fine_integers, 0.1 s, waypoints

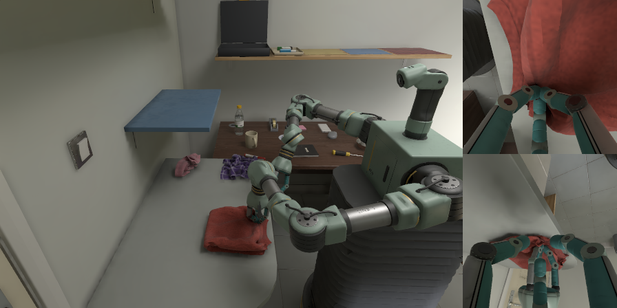R 455 -117 862, 36 43 -83, -60 79 15, 33, tips 0 -24 147, 21 12 147, -21 13 147. L 518 0 807, 3 -9 -100, 86 50 -2, 0, tips 0 7 148, 6 -2 148, -9 -5 148. Base. Camera 563 809 1543, 6 -88 -48, -100 -6 -2
45546,-11663,86160,-7832,24896,4295,3257,0,-2414,14661,2114,1218,14705,-2085,1250,14673,51789,10,80732,15321,26639,-987,0,0,650,14750,601,-173,14831,-864,-542,14850,0,0,0

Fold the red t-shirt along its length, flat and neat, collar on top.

45541,-11646,86167,-7828,24993,4258,3263,0,-2351,14667,2151,1266,14720,-2055,1245,14666,51890,95,82321,15290,26601,-974,3849,0,-2042,12982,-2704,1501,11891,2643,1530,11888,15,11,0
